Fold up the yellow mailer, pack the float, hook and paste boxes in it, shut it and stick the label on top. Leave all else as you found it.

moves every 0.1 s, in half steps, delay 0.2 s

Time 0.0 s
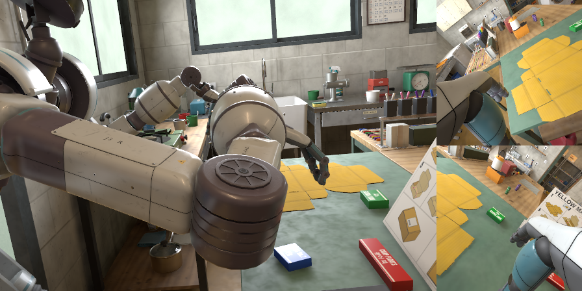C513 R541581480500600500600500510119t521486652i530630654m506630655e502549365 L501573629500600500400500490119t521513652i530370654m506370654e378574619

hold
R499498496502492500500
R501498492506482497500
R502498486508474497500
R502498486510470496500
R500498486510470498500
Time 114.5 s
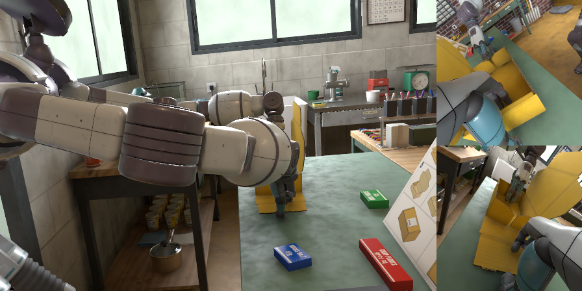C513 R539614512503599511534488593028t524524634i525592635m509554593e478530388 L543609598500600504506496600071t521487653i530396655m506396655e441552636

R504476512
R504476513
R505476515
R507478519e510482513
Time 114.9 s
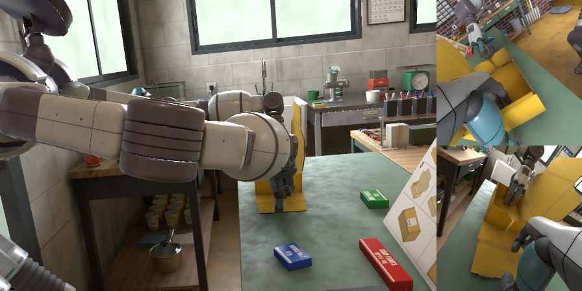C513 R539609514503599512534488593028t525524634i525592635m509554593e478528388 L543609598500600504506496600071t521487653i530397655m506397654e441552636

R508480521
R506482525
R506486525
R507490527
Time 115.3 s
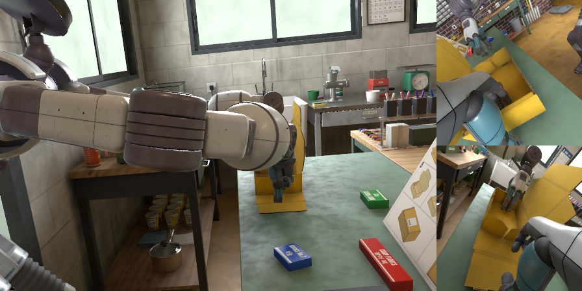C513 R539604517503599512534488593028t525524634i525592635m509554593e480525390 L543609598500600504506496600071t521487653i530396655m506396654e441552636

R507492529 Lm500498501
R507496529
R507498529
R507502529
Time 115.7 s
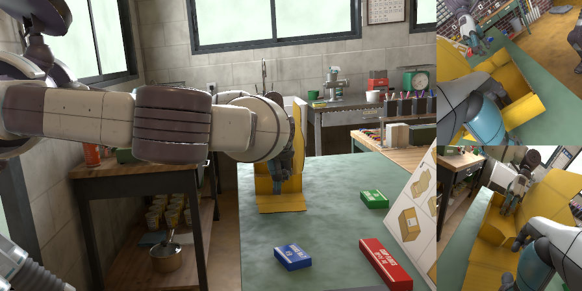C513 R540600523503599512534488593028t525524634i525592635m509554593e483524395 L543609598500600504506496600071t521487653i530396655m506397654e441552636

R508506533 Li499504500
R508512533e515498528
R506506523t499497503i499503503 L501536506
R505482493t495494509i498505508
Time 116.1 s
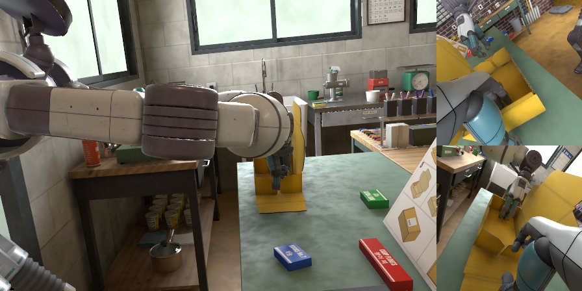C513 R540600529503599512534488593028t525524634i525592635m509554593e485524399 L543609598500600504506496600071t521487653i530397654m506397654e441552636

R504468465t495492513i497507512
R504474449t498492514i498506515 Li498504501
R500496451t503491511i499510511
R501518459504500501500t503493505i500507505e478506463
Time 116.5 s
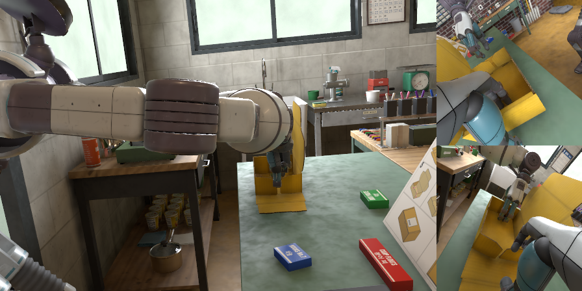C513 R540595526503599512534488593040t520517645i522600647m509554593e483522395 L543609598500600504506496600070t521487653i530397654m506397654e440552636

R504536473510500498500 Lm500498501
R503552493515500495500
R504552513521500494500t500498500
R505532530527500493500t498499500 Li499503500
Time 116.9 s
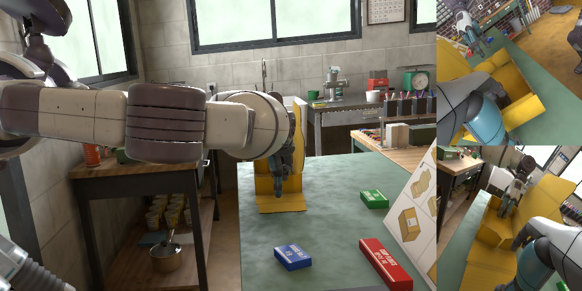C513 R540598519504599515534484593052t523509653i521608655m509554593e479524389 L543609598500600504506496600070t521487653i529397655m505397655e440552636

R506506536531500491500
R503490532533500491500
R504478526527500491500e482540489
R507474527e503502504
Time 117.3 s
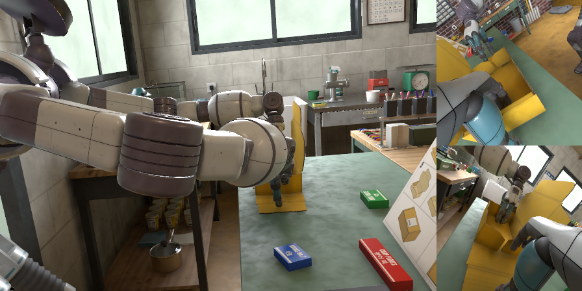C513 R540603524509594533532466588053t522508653i521608654m509554593e476535387 L543609598500600504506496600070t521487653i530397655m505397654e440552636

R508470537500500500500
R507472545488500504500
R510472547483500507500 Lm501497501
R510476547481500507500
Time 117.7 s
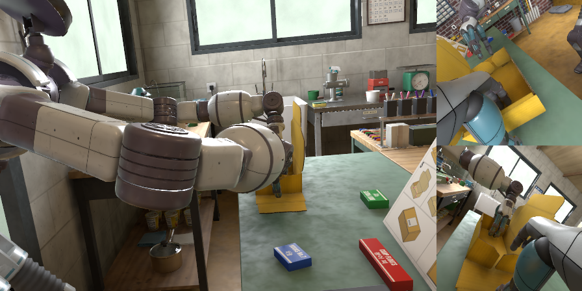C513 R540596532513590543531456584053t521508653i521608654m509554593e479533390 L543609598500600504506496600070t521487653i530397654m506397654e440552637

R510482547481500505500e535452553 Li500503501
R512486549483500505500e534456557
R510490551485500505500e532464562 Li499503501
R509496553487500504500
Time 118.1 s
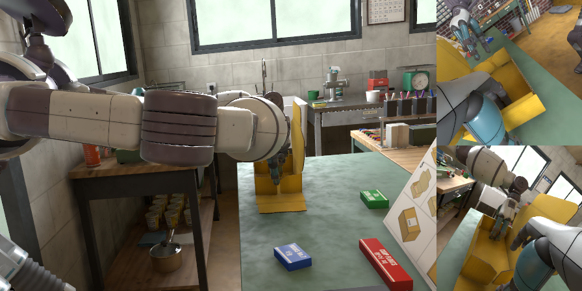C513 R541591541509595530532468589053t521508653i521608654m509554593e487523402 L543609598500600504506496600071t521487653i530397655m506397654e441552636

R509502553488500504500
R511508553488500504500 Lm500498501
R508498539490500504500
R506468509492500501500e507466517
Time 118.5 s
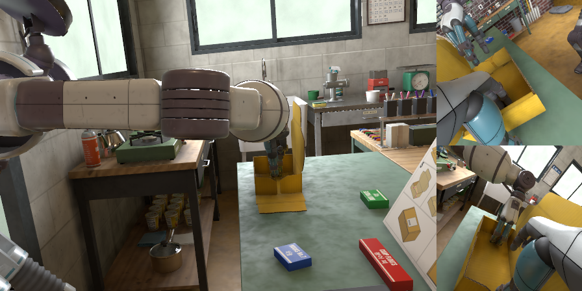C513 R542589551506598521533478592053t521508653i521608654m509554593e492519415 L543609598500600504506496600071t521487653i530397655m506396655e441552636

R502444477492500501500 Li499503500
R503442455492500503500
R501456443494500503500
R501470435494500503500e477474445 Li499503500m500498501
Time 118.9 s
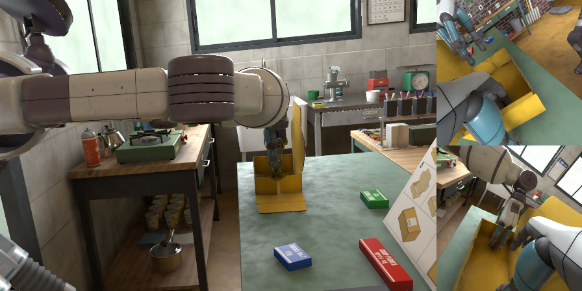C513 R542581551504599515534484593053t521508653i521608654m509554593e492512413 L543609598500600504506496600071t521487653i530397655m506396655e441552636

R501480443494500503500
R503492469
hold
hold
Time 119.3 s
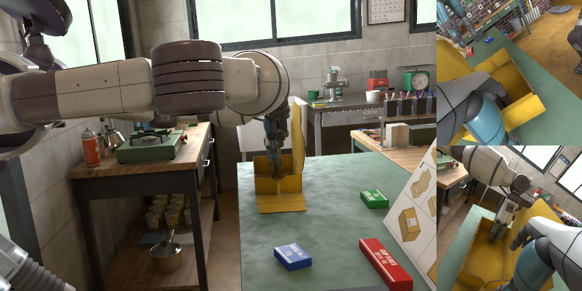C513 R541574539503599512534487593053t521508653i521608654m509554593e488508405 L543609598500600504506496600070t521487653i530397654m506397654e440552636

hold
hold
hold
R504502501 Li499503501
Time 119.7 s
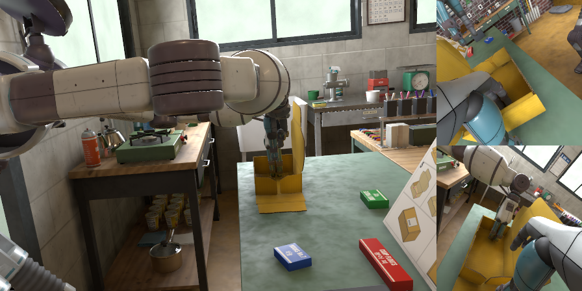C513 R541574538503599512534488593053t521508653i521608654m509554593e488508405 L543609598500600504506496600070t521487653i530397654m506397654e440552637

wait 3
Ri500501500
Rt500496501i500505501
Rt500489501i500512500
Rt501485500i501513500
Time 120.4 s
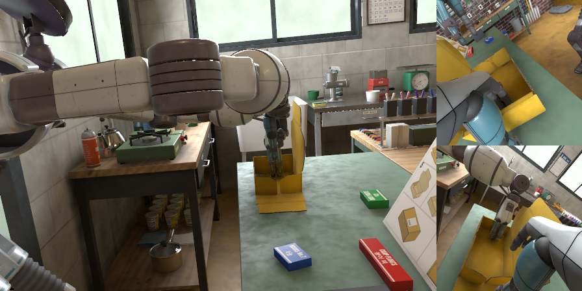C513 R541574538503599512534488593054t521508653i521609655m509554593e488508405 L543609598500600504506496600071t521487653i530397655m506397655e440552636

Rt500484498i500515498
Rt500489498 Li499503500
hold
hold
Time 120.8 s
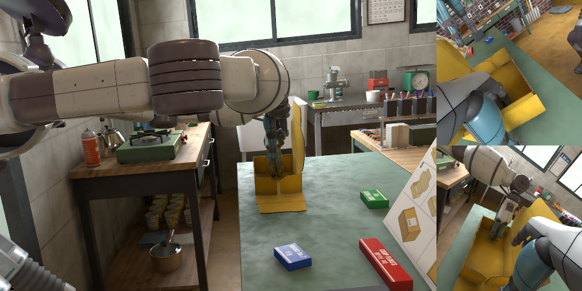C513 R541574538503599512534488593078t521492653i522625654m509554593e488508405 L543609598500600504506496600071t521487653i530397655m506397655e441552636

hold
hold
Lm499497501
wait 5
Lm500497501
hold
R505514493t500503501i500497501
R503536471500498500500t500506501i500494501 Li500503501
R502558449t500509501i500491501
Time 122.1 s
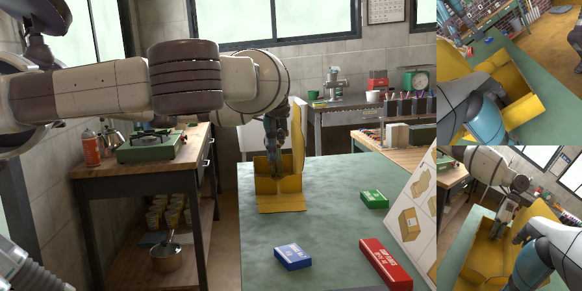C513 R541574538503599512534488593084t521486652i521627654m509554593e488509404 L543609598500600504506496600071t521487653i530397654m506397654e440552636

R498566439502498500500t500510501i500490500
R498564439502498500500t500510500i500490500e474530452 Lm500498501
R498564441502496500500t500510500i500490500e475528458
R499564445t500510500i500490499e475528461 Lm500498500
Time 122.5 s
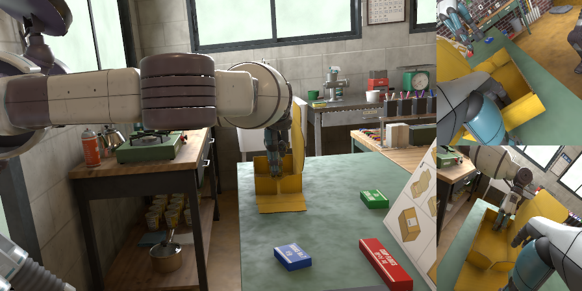C513 R540583529503599512533487594069t521496653i522617655m509554593e484514397 L543609598500600504506496600071t521487653i530397655m506396655e440552636

R499564447500498500500t500510499i500490493 L501536506
R501558455500498498500t500510495i501490488
R501550471t502511487i503491484
R504542487t502510483i501497492
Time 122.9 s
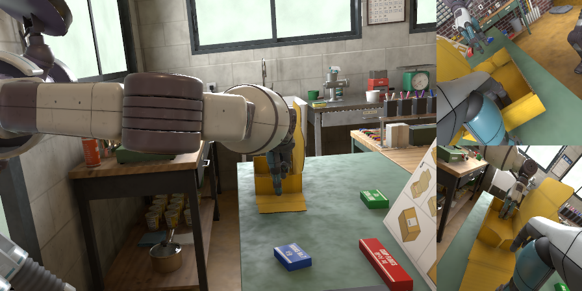C513 R539597515504599513530486594046t521511653i522600650m509554593e478522386 L543609598500600504506496600071t521487653i530397655m506396654e441552636

R504536497t501505488i501497493 Li499502500
R504536501t501504492
R504534501t500503499i500497499m500500499e503508506 Lm500500501
R504534501t500499500i500500499m499500500e503508506 Lm500500501
